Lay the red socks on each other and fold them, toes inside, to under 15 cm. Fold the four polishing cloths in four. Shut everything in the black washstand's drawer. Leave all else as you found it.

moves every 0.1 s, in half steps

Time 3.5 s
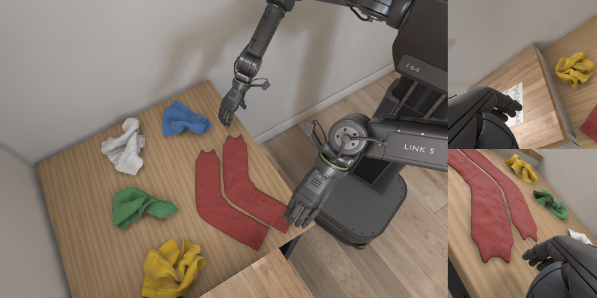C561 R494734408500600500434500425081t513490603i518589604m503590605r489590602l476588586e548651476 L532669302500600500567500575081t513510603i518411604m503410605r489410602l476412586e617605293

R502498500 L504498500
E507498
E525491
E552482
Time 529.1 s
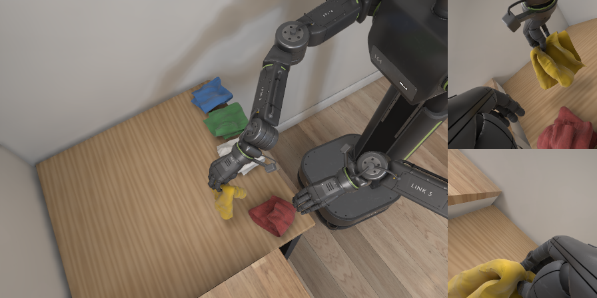C561 R484707328479597488415476453000t509543599i519549605m505553606r489546603l476545592e537660417 L543709318475597500590524535068t512501605i518421605m503420605r489420602l477420590e636656283

R497508507494500508500
R491518511491500518500e492532514
R486526514486500524500e491542522
R483530515484500528500
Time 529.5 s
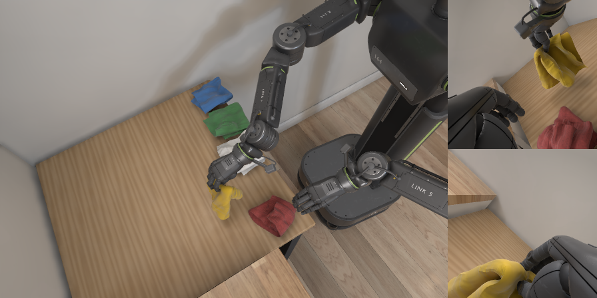C561 R482710329470594483418466454000t509543599i519549605m505553606r489546603l476545592e536663419 L543709318475597500590524535068t512501605i518421605m503420605r489420602l477420590e636656283

R483530515483500530500
R488532514483500530500
R499534513485500526500
R512536513487500521500
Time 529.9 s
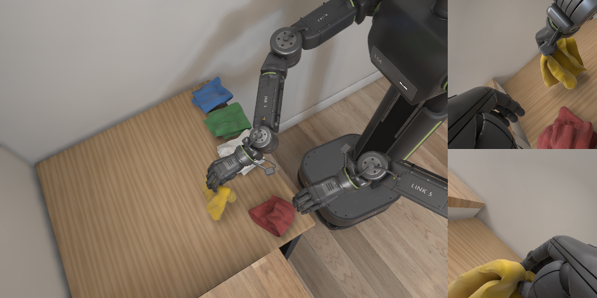C561 R479715331456587476424450458000t509543599i519549605m504553606r489546603l476545592e535670423 L543709318475597500590524535068t512501605i518421605m503420605r489420602l477420590e636656283

R519538512488500519500
R526536511491500518500
R530530512493500512500
R534520512
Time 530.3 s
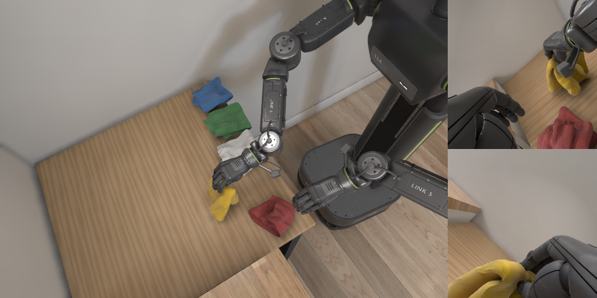C561 R482720332449582472429442460000t509543599i519549605m504553606r489546603l476545592e536676425 L543709318475597500590524535068t512501605i518421605m503420605r489420602l477420590e636656283

R536514513
R538510513e496504509
R538510513
R538510513
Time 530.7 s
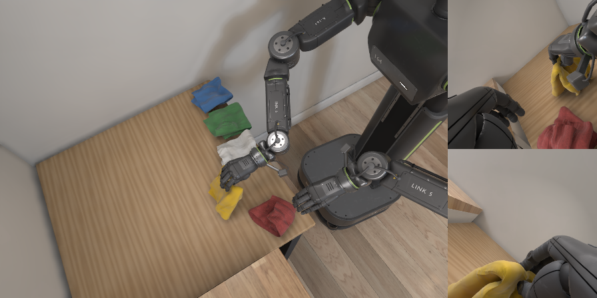C561 R488723334449581471430441461000t509543599i519549605m504553606r489546603l476545592e535677428 L543709318475597500590524535068t512501605i518421605m503420605r489420602l477420590e636656283

R540510514
R543508516
R544508518
R545508521
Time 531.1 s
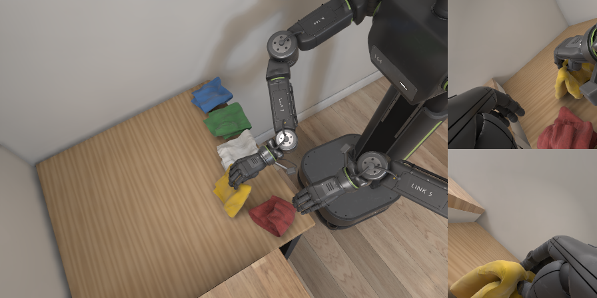C561 R495725336449581471429441461000t509543599i519549605m504553606r489546603l476545592e535679430 L543709318475597500590524535068t512501605i518421605m503420605r489420602l477420590e636656283

R545508521
R544508518e497504512
R531504515
R518502509
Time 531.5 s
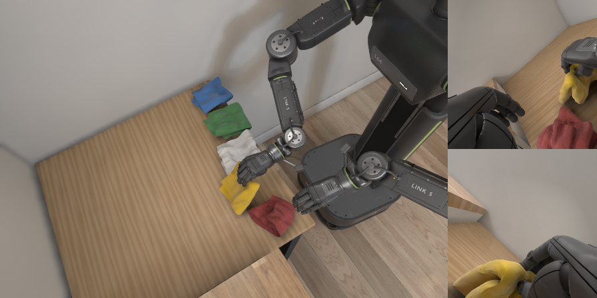C561 R501726339449581471429441461000t509543599i519549605m504553606r489546603l476545592e534680433 L543709318475597500590524535068t512501605i518421605m503420605r489420602l477420590e636656283

hold
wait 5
R500498504
hold
hold
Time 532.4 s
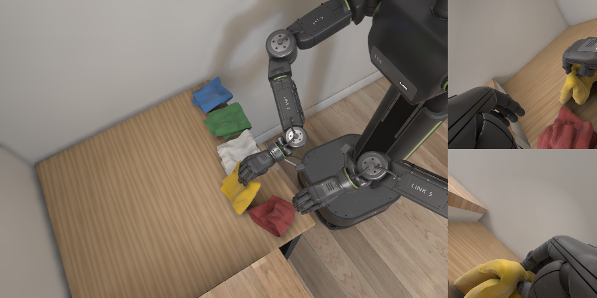C561 R501726339449581471429441461000t509543599i519549605m504553606r489546603l476545592e534680433 L543709318475597500590524535068t512501605i518421605m503420605r489420602l477420590e636656283

hold
hold
R514504508
R526508515
R537512522
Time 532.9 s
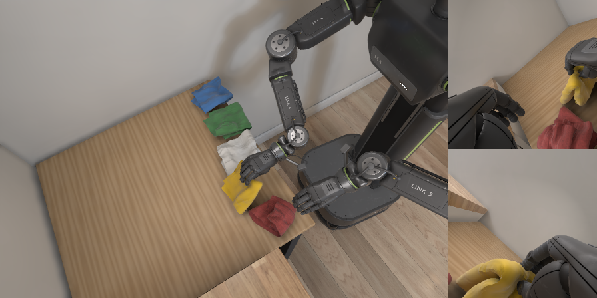C561 R503727340449581471429441461000t509543599i519549605m504553606r489546603l476545592e534680434 L543709318475597500590524535068t512501605i518421605m503420605r489420602l477420590e636656283

R542514524
R544516525
R542516524e502512510
R541520521
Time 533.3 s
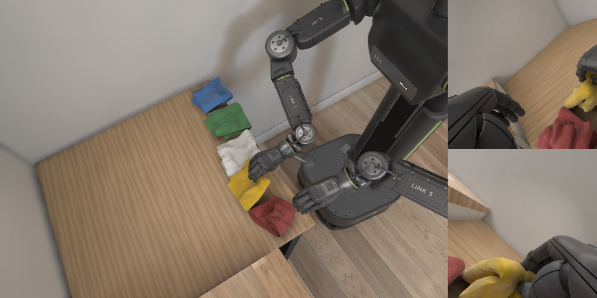C561 R509729343449581471429441461000t509543599i519549605m504553606r489546603l476545592e534683436 L543709318475597500590524535068t512501605i518421605m503420605r489420602l477420590e636656283

R538520522e508524512
R537522522e513538516
R537524522e517548522
R535524521e521554524
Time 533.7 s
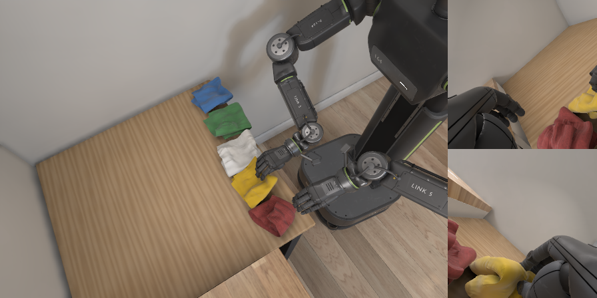C561 R516733347449581471429441461000t509543599i519549605m504553606r489546603l476545592e536687439 L543709318475597500590524535068t512501605i518421605m503420605r489420602l477420590e636656283

R535524521e524556525
R537524522e526556526
R538526524e531556526
R538528524e532556526
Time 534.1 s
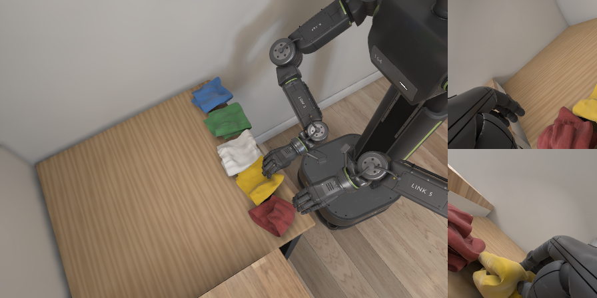C561 R521737350449581471429441460000t509543599i519549605m504553606r489546603l476545592e540696443 L543709318475597500590524535068t512501605i518421605m503420605r489420602l477420590e636656283

R538528524e535554525
R535524521e532546522
R531520519e527538518
R527516518e524530516
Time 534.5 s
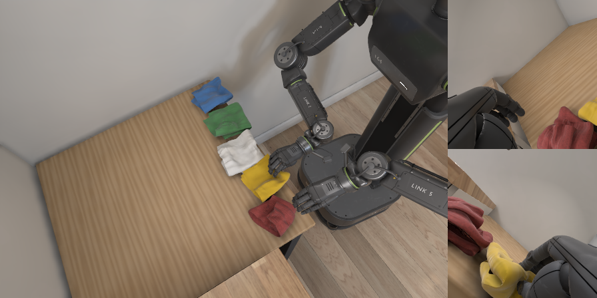C561 R527741353449581471429441461000t509543599i519549605m504553606r489546603l476545592e545704446 L543709318475597500590524535068t512501605i518421605m503420605r489420602l477420590e636656283

R524514516e522526515
R517508511e515518511
hold
R505502504
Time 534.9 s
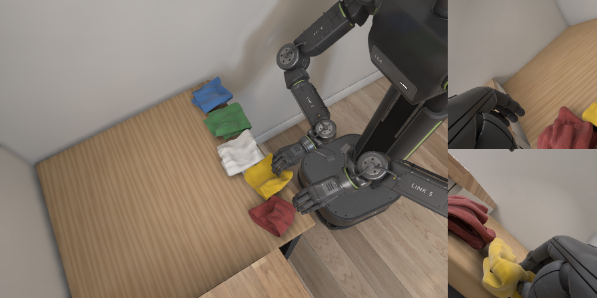C561 R529743354449581471429441461000t509543599i519549605m504553606r489546603l476545592e547707448 L543709318475597500590524535068t512501605i518421605m503420605r489420602l477420590e635656283

hold
hold
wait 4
R503498503t506515492i498485494m499489495r500499499l500502500e509510504
R505498504t504500500i498494498m499494497r500502499l500505500e515516506
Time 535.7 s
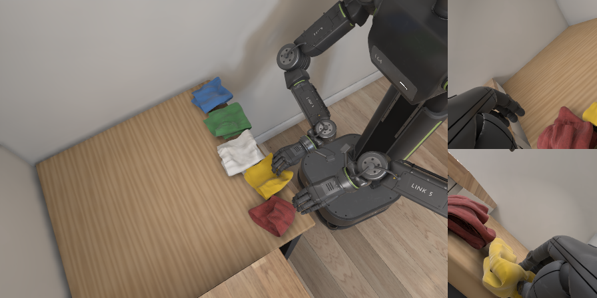C561 R529743354449581471429441461000t509543599i519549605m504553606r489547603l477546592e548708449 L543709318475597500590524535068t512501605i518421605m503420605r489420602l477420590e635656283

Rt503486505i499501500m499498499r500505499l501506500e518518508
R505500504t504481505i499505500m500501499r500507499l500507500
R505498504t505482505i499503500m500499499r500504500e517516507
R505500504t503486502i500507501m500505500r500506500l500507500e517518507
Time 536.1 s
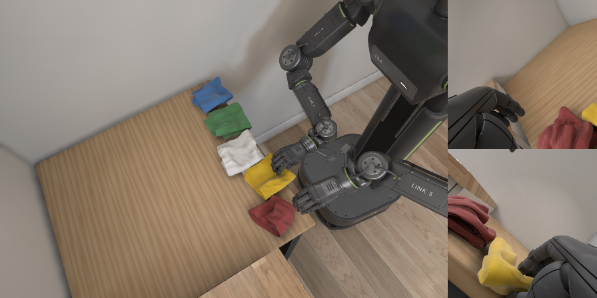C561 R530743354449581471429441461014t513525605i517552605m503552605r489553602l477554592e550710450 L543709318475597500590524535068t512501605i518421605m503420605r489420602l477420590e635656283

Rt500496500i500502500m500502500r500502500l500503500e517518507
R505498504t499496500i500506500m500506500r500506500l500506500
Rt499501500i500501500m500502500r500502500l500502500e517516507
R505498504t499495500i500506500m500506500r500506500l500506500
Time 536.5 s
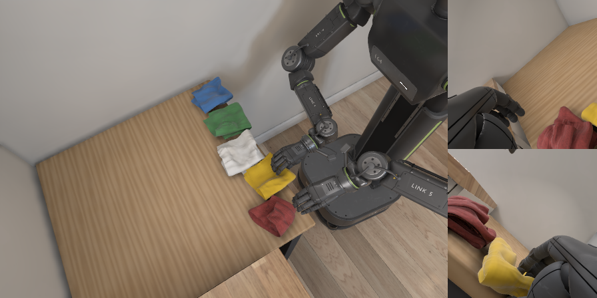C561 R530743355449581471429441461023t513521605i518557605m503557605r489558602l477559592e553713451 L543709318475597500590524535068t512501605i518421605m503420605r489420602l477420590e635656283

R507498505t500499500i500502500m500502500r500502500l500502500e520516508
R506496507t500494500i500507500m500507500r500506500l500507500e518516508
R506496507t500499500i500501500m500501500r500501500l500501500e520516508
R507496505t500494500i500506500m500506500r500506500l500506500e519514506
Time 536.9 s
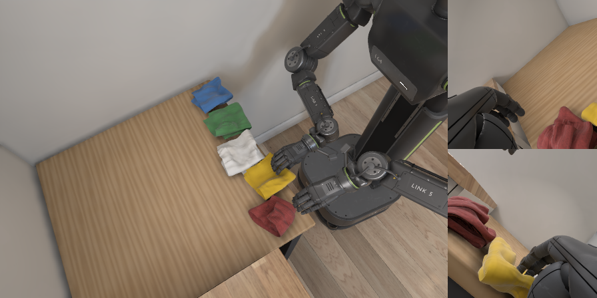C561 R531742355449581471429441461032t513517605i518562605m503562605r489562602l477564592e556715452 L543709318475597500590524535068t512501605i518421605m503420605r489420602l477420590e635656283

R508494506t500498500i500501500m500501500r500501500l500501500e521514507
R514488508t500494500i500506500m500506500r500506500l500505500e527518509
R521482513t500499500i500501500m500501500r500501500l500501500e531524513
R524476516t500495500i500504500m500504500r500504500l500504500e537526515
